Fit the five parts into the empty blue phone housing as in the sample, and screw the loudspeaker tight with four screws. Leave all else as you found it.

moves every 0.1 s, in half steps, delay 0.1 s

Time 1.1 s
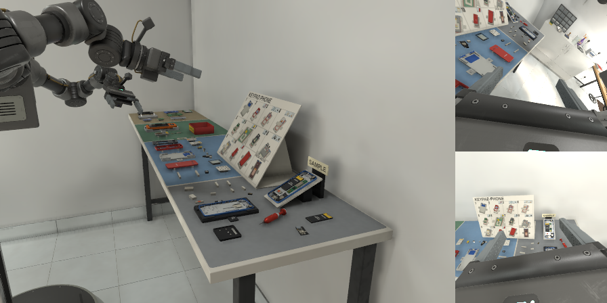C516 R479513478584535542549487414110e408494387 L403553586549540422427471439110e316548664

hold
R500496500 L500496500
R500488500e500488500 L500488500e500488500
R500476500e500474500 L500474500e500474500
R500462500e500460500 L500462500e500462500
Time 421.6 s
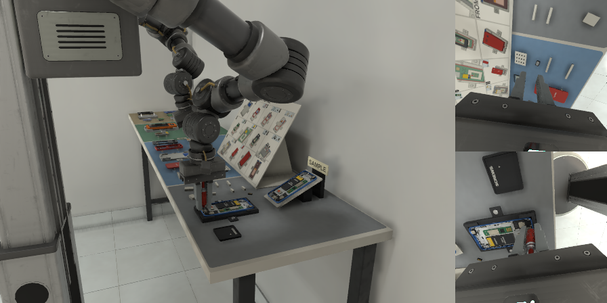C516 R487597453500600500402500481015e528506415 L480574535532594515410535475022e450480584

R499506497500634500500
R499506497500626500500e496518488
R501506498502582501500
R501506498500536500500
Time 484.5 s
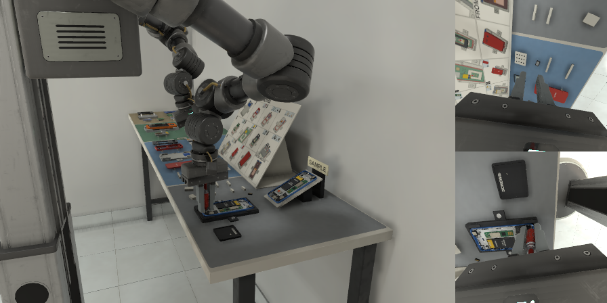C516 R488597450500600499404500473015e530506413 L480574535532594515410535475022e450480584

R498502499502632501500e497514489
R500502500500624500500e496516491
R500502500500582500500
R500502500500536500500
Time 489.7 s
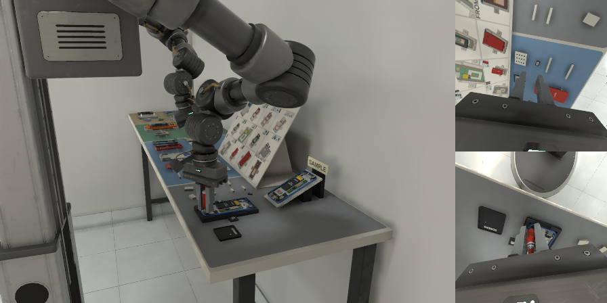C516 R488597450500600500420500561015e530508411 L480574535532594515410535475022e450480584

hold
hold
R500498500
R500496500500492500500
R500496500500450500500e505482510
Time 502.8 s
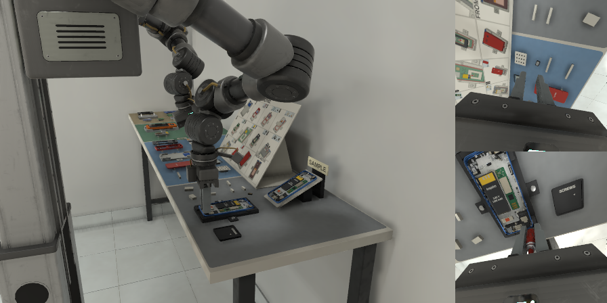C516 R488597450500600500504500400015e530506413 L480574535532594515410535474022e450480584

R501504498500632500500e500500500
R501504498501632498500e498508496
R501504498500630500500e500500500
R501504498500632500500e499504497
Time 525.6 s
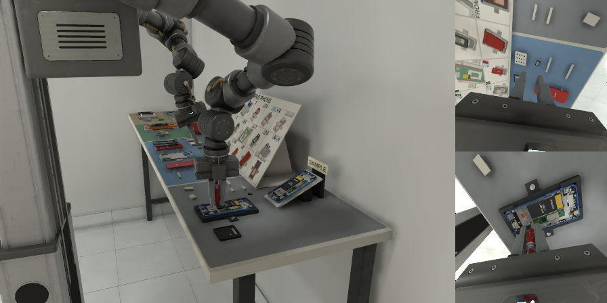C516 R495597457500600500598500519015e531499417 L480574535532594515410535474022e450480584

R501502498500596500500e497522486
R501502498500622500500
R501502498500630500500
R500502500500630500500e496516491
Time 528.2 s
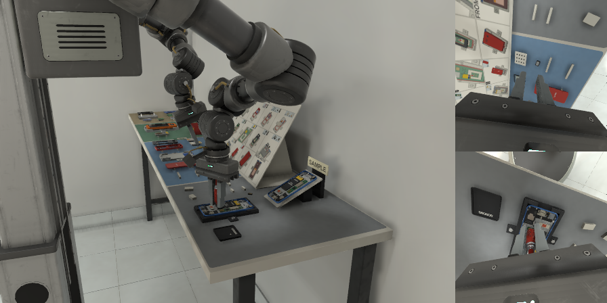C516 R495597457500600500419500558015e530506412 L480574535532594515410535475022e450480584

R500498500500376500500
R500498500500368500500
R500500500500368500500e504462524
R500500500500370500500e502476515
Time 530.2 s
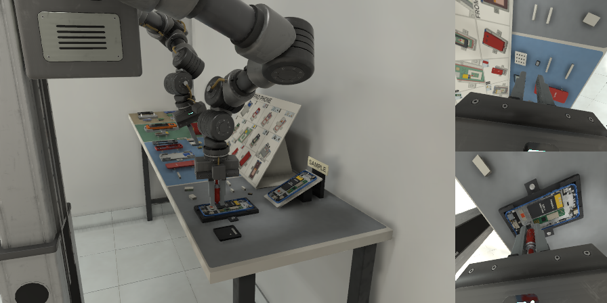C516 R495596457500600500598500520015e532497418 L480574535532594515410535475022e450480584

R500506500500550500500
R500504500500594500500
R501502498500622500500e495528481
R501502498500632500500
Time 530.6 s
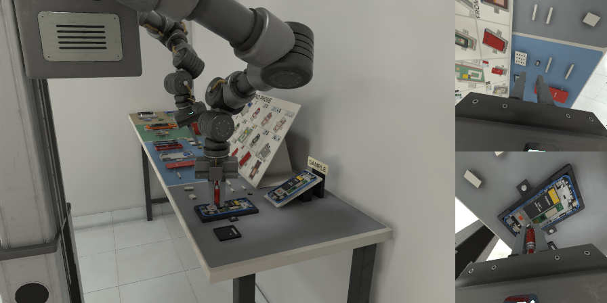C516 R495597457500600500598500480015e531502416 L480574535532594515410535475022e450480584

R501502498501634498500e494528482
R501502498501632498500e496516491
R500502500500632500500e499506497
R500502500502634501500e500500500
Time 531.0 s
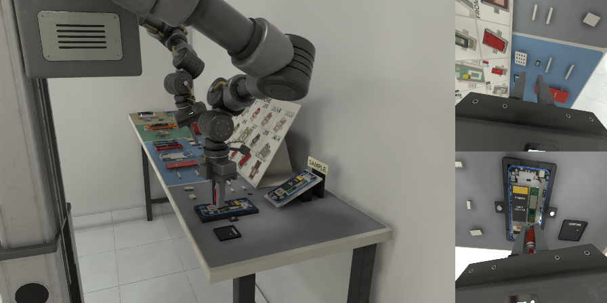C516 R496597457501600500546500411015e530505413 L480574535532594515410535475022e450480584

R500502500500632500500e501496503
R501502498500630500500e500498500
R501502498500632500500e500500500
R499502497500632500500e500500500
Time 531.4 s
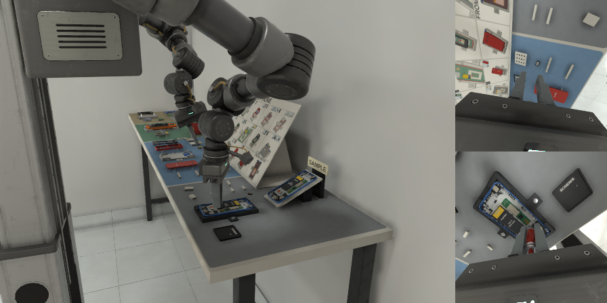C516 R496597457500600500459500409015e530505413 L480574535532594515410535475022e450480584

R498502499500630500500e499504497
R498502499500630500500e500500500
R498502499502630501500e499504497
R498502499502632501500e501500498
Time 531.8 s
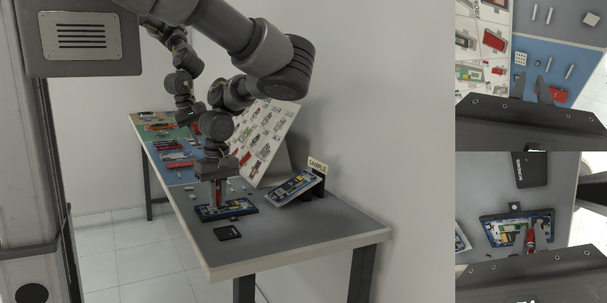C516 R496597457500600500403500475015e530505413 L480574535532594515410535474022e450480584

R500502500500632500500
R500502500500622500500e495520490
R500502500500582500500
R500502500502536501500
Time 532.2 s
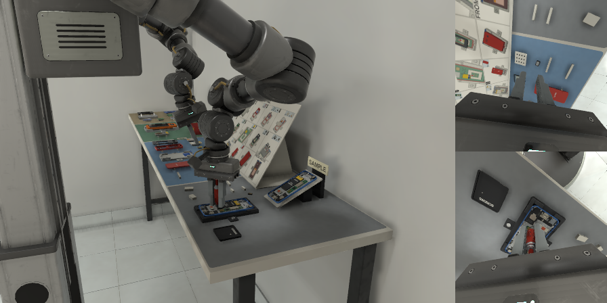C516 R495597457500600500417500556015e530507412 L480574535532594515410535475022e450480584

hold
hold
R500498500
R500496500500490500500e506478513
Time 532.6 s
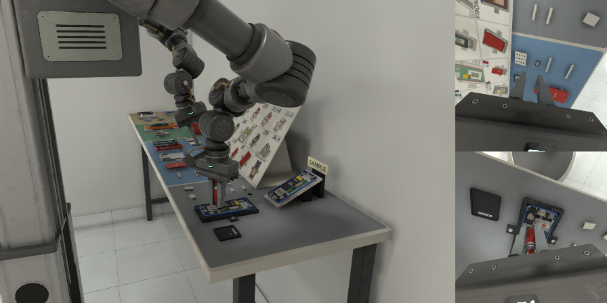C516 R496597457499600500422499563015e530508411 L480574535532594515410535475022e450480584

R500496500500448500500e509460524
R500496500500404500500
R501498498498376499500
R499498497498370499500
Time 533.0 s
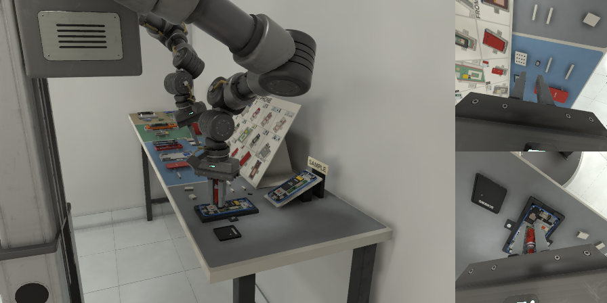C516 R496596457500600500403500525015e531501416 L480574535532594515410535474022e450480584

R500500500500370500500
R500500500500368500500e502486508
R500500500500370500500e502498501
R500498500500368500500e500508496
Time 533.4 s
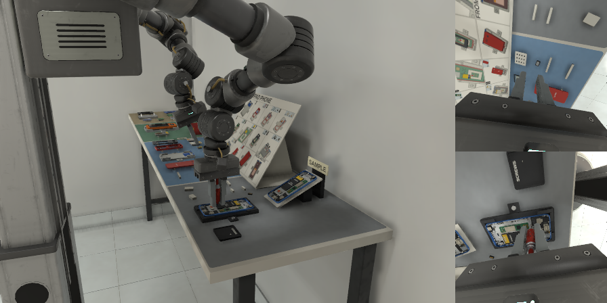C516 R496596457500600500420500440015e532497418 L480574536532594515410535474022e450480584

R500498500500370500500e500500500
R500500500500370500500e498502499
R500500500500370500500e499500502
R500500500498368499500e499500502
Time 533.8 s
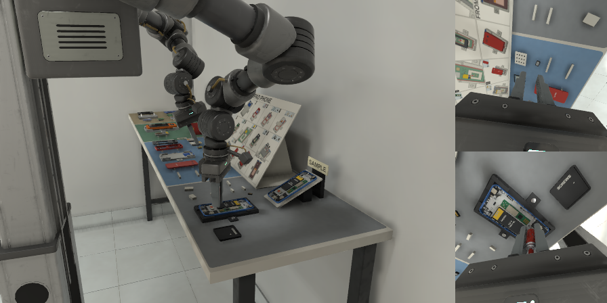C516 R496596457500600500496500400015e532498418 L480574535532594515410535475022e450480584

R500500500500368500500e498504499
R500500500500368500500e500500500
R500500500500370500500e501500498
R500498500500370500500e500500500
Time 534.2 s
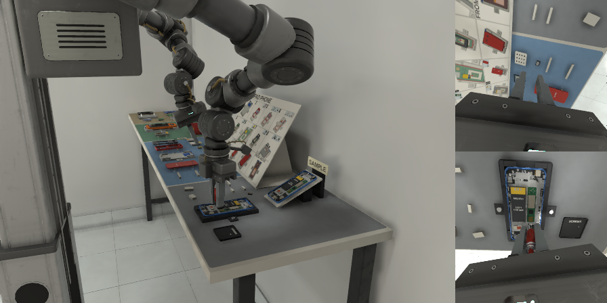C516 R496596457500600500575500434015e532498418 L480574535532594515410535474022e450480584

R500500500500368500500e500500500
R498500499500378500500e500506496
R498500499500420500500
R500500500500464500500
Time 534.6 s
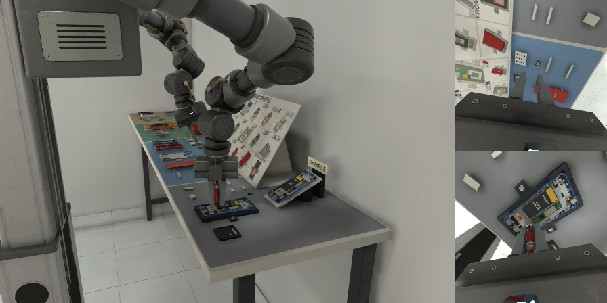C516 R495596457500600500599500513015e532498418 L480574536532594515410535475022e450480584

R500502500
R500504500500510500500
R500504500500550500500
R500502500500596500500
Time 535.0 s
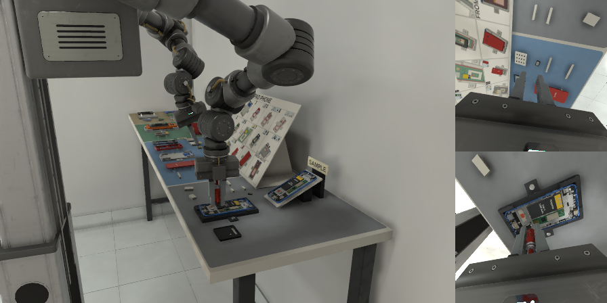C516 R496597457500600500599500515015e531499417 L480574535532594515410535475022e450480584

R501502498500624500500e495530481
R501502498500630500500
R501502498500630500500e496520488
R498502499501630498500e497512493
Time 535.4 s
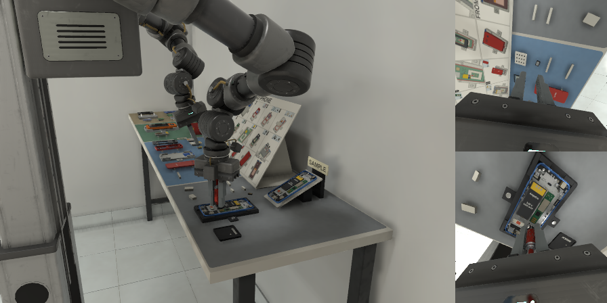C516 R496597457500600500579500439015e530505414 L480574535532594515410535475022e450480584

R501502498501632498500e500502500
R501502498500632500500e500500500
R501502498502632501500e502496501
R501502498500632500500e501496503
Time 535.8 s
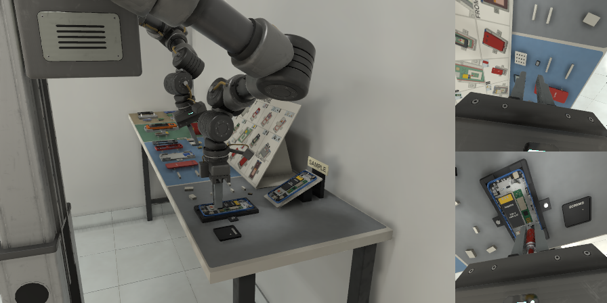C516 R496597457500600500502500400015e530505413 L480574535532594515410535475022e450480584

R501502498500630500500e498504499
R500502500500630500500e499500502
R498502499500632500500e499502497
R498502499500630500500e500500500
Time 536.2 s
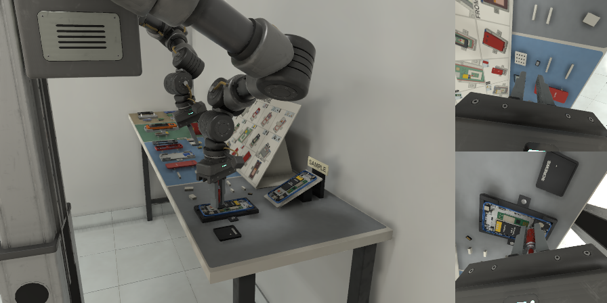C516 R496597457500600500423500436015e530505414 L480574535532594515410535475022e450480584

R498502499502630501500e501500498
R500502500502632501500e501502498
R500502500502632501500
R500502500500624500500e496516491
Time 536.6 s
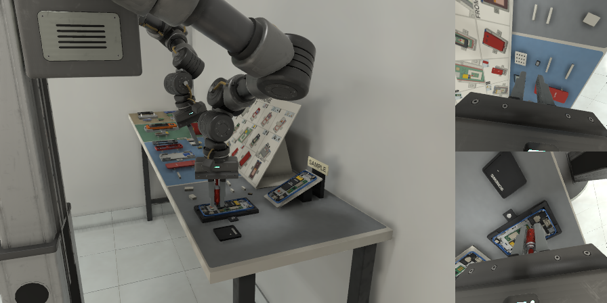C516 R496597457500600500402500519015e530506413 L480574535532594515410535475022e450480584

R498502499500582500500
R500502500500534500500
hold
hold
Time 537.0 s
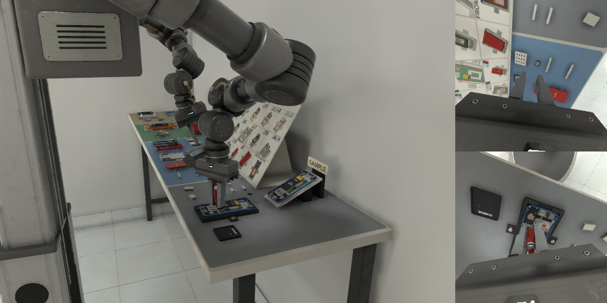C516 R495597457500600500422500562015e530507412 L480574535532594515410535475022e450480584

R500498500
R500496500500492500500
R500496500500450500500
R500496500500404500500e508468517
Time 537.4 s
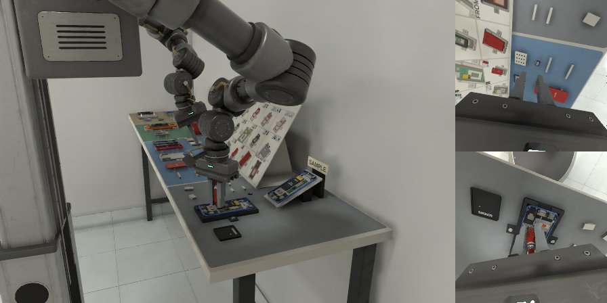C516 R496597457500600500419500559015e530506412 L480574535532594515410535475022e450480584

R500498500500374500500
R501500498500370500500
R498500499500370500500e503464525
R500498500500368500500e501476517
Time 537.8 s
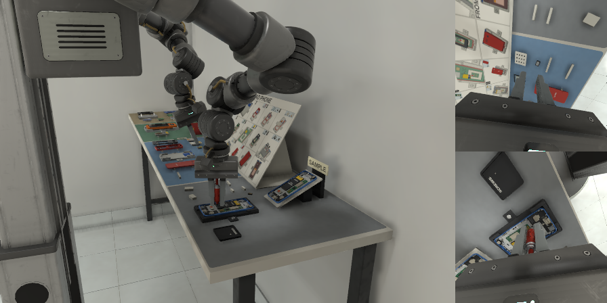C516 R496597457500600500402500481015e532499417 L480574535532594515410535474022e450480584

R500498500498368499500
R500500500498368499500e501496503
R500500500500368500500e500506496
R501500498500370500500e500506496
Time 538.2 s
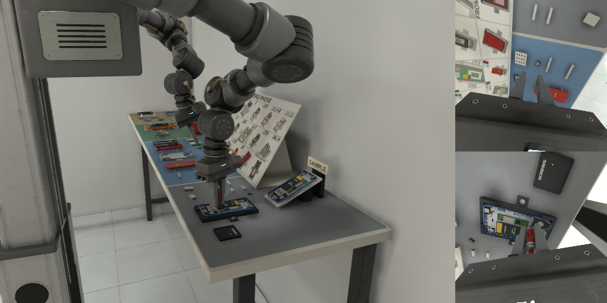C516 R495596457500600500454500411015e532498418 L480574536532594515410535474022e450480584

R501500498500370500500e501500498
R500500500500368500500e499500502
R499500502500368500500e500500500
R499500502500368500500e499504497
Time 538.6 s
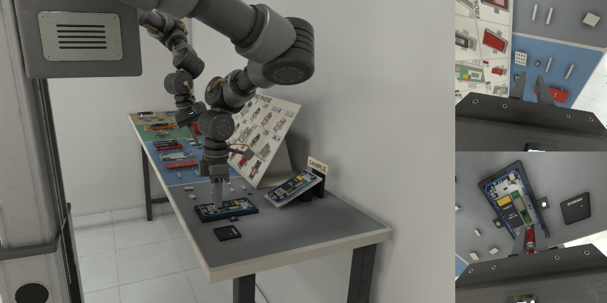C516 R496597457500600500539500408015e532498418 L480574535532594515410535475022e450480584

R500500500500368500500e499498502
R500500500500368500500e500500500
R500498500500368500500e500500500
R498498499500376500500e500502500
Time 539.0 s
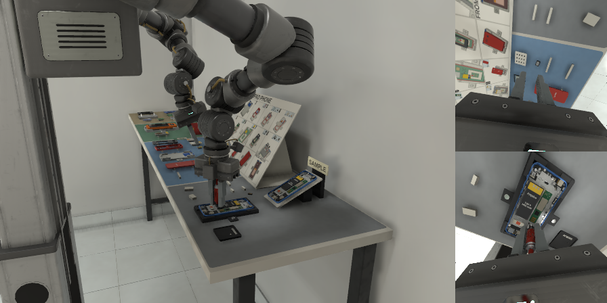C516 R496597457500600500596500473015e532498418 L480574535532594515410535474022e450480584

R498500499500418500500
hold
R500502500
R503504499500510500500
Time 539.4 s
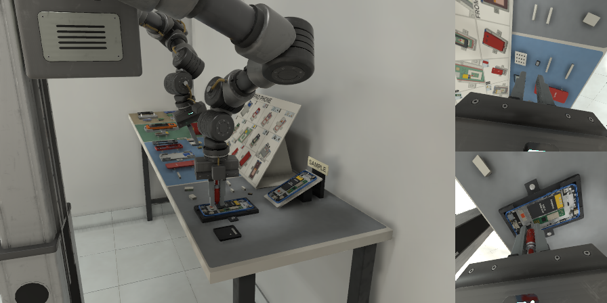C516 R495597457500600500598500520015e532497418 L480574535532594515410535475022e450480584

R501504498500550500500
R501502498500594500500
R500502500500622500500e494528482
R500502500500630500500
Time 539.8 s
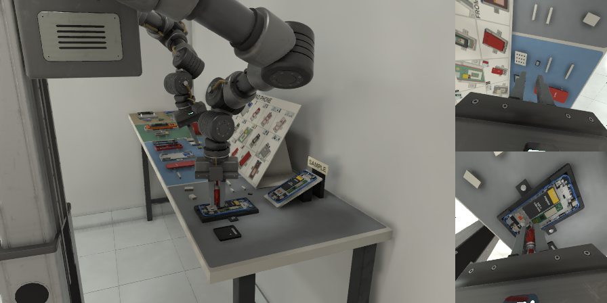C516 R496597457500600500598500479015e531502415 L480574535532594515410535475022e450480584

R500502500500632500500e493528484
R500502500500630500500e498516492
R501502498500632500500e499504497
R501502498500632500500e498502499
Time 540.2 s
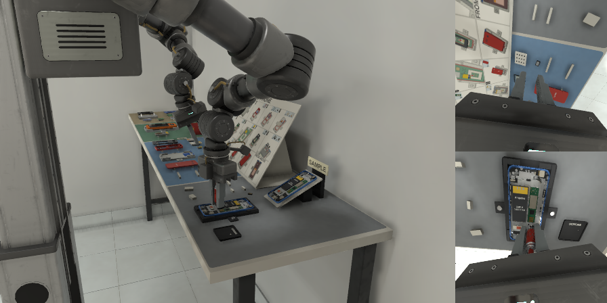C516 R496597457500600500545500411015e530505413 L480574535532594515410535475022e450480584

R501504498500630500500e499500502
R499504497500630500500e498504499
R499502497501632498500e499500502
R498502499500632500500e498504499
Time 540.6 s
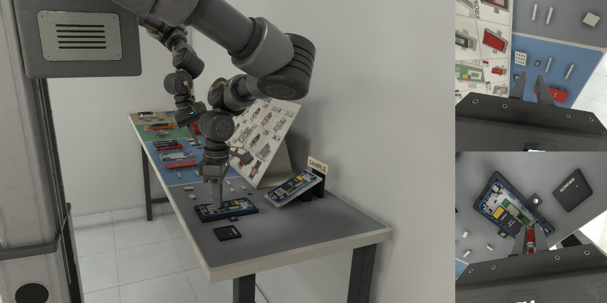C516 R496597457500600500459500409015e530505413 L480574535532594515410535475022e450480584

R498502499500632500500e500502500
R500502500500632500500e500500500
R500502500502630501500e499502497
R500502500502632501500e501498498
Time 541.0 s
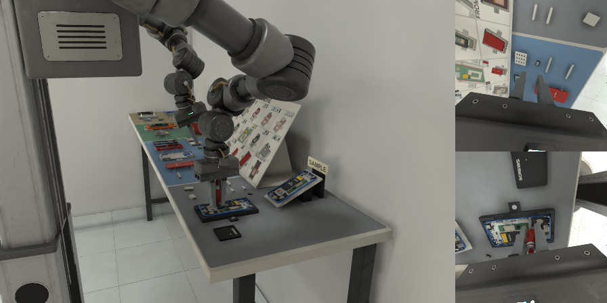C516 R496597457500600500403500475015e530505413 L480574535532594515410535475022e450480584

R498502499502630501500e499508494
R498502499500622500500
R498502499500582500500
hold
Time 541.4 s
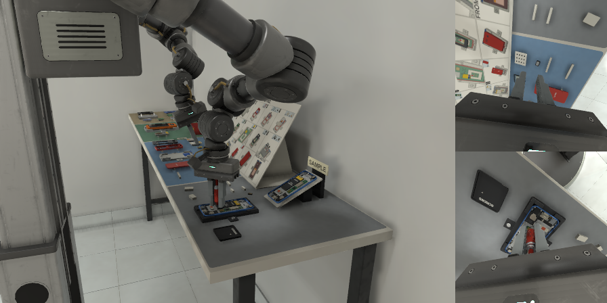C516 R495597457500600500417500556015e530508412 L480574535532594515410535475022e450480584

hold
hold
R500498500e504490505
R500496500500492500500e509476512
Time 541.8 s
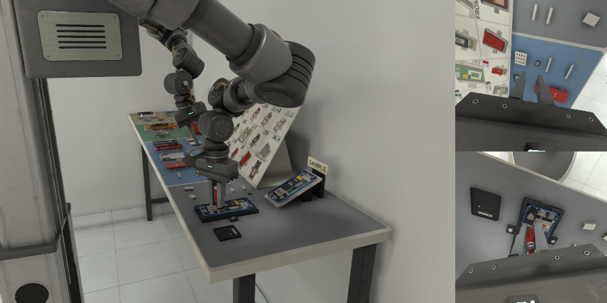C516 R495597457500600500422500562015e530508412 L480574535532594515410535475022e450480584

R500496500500450500500e511462521
R500496500500404500500
R501498498499376502500
R498498499499370502500
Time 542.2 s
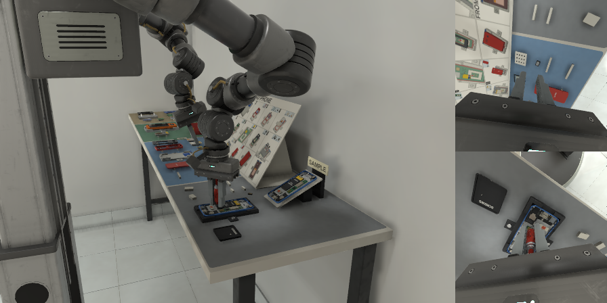C516 R496597457500600500403500525015e531501416 L480574535532594515410535475022e450480584

R500500500500370500500
R500500500500368500500e499490509
R500500500498368499500e498500503
R500498500498368499500e499504497
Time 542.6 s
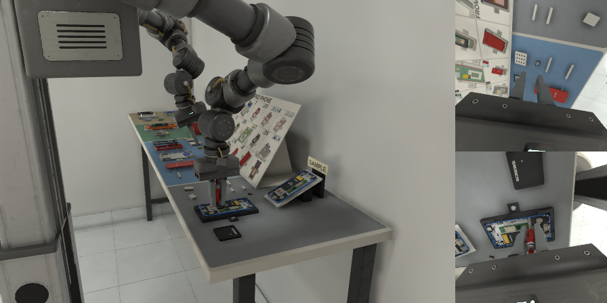C516 R496597457500600500420500440015e532498418 L480574535532594515410535475022e450480584

R500500500500370500500e500502500
R500500500500370500500e501500498
R500500500500370500500e501502498
R500498500500368500500e501494503
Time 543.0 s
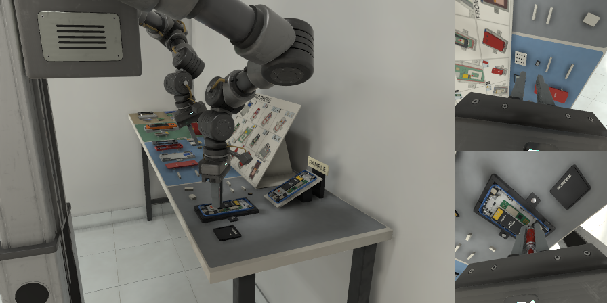C516 R496596457500600500496500400015e532498418 L480574535532594515410535475022e450480584

R500500500500368500500e500500500
R500500500500368500500e499502497
R500500500500370500500e501500498
R500500500500370500500e501502498
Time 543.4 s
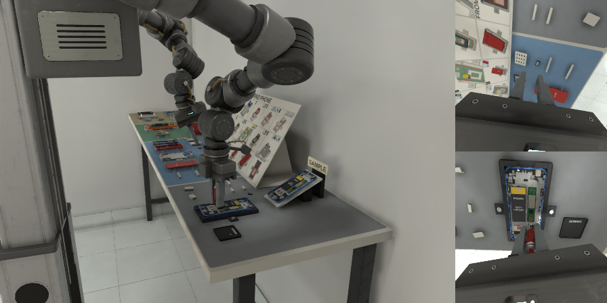C516 R496597457500600500575500434015e532498418 L480574535532594515410535474022e450480584

R500500500500370500500e501496503
R500500500500376500500e499504497
R500498500500418500500
R498500499500464500500
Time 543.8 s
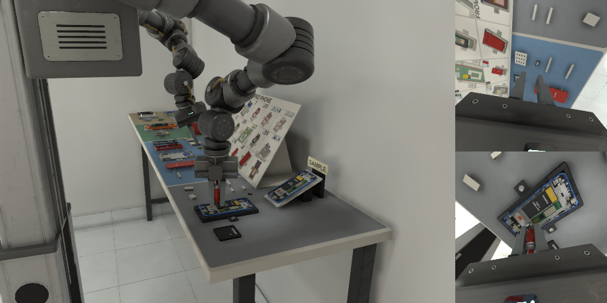C516 R496596457500600500599500513015e532498418 L480574535532594515410535475022e450480584

R498502499
R500506500500510500500
R500504500500550500500
R500502500500594500500
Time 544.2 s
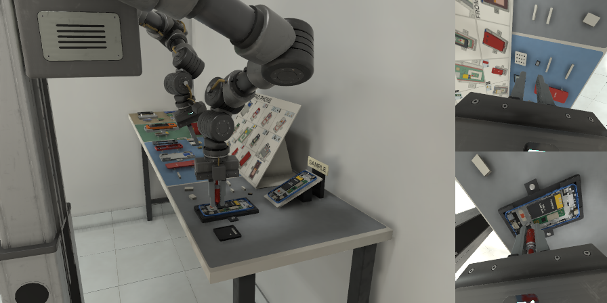C516 R496597457500600500599500515015e531499417 L480574535532594515410535475022e450480584

R501502498500622500500e497528482
R501502498500630500500
R501502498500632500500e497520486
R501502498500632500500e495514492
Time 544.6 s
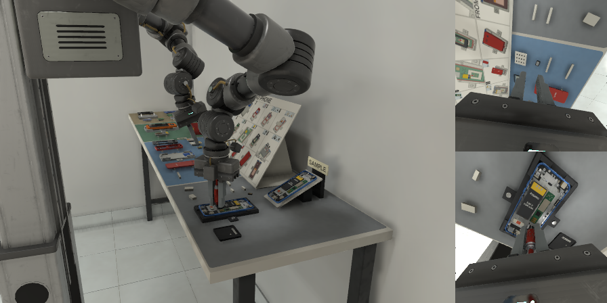C516 R496597457500600500579500439015e530505414 L480574535532594515410535475022e450480584

R501502498500632500500e498502499
R501502498500632500500e499504497
R501502498500632500500e499500502
R501502498500632500500e498504499
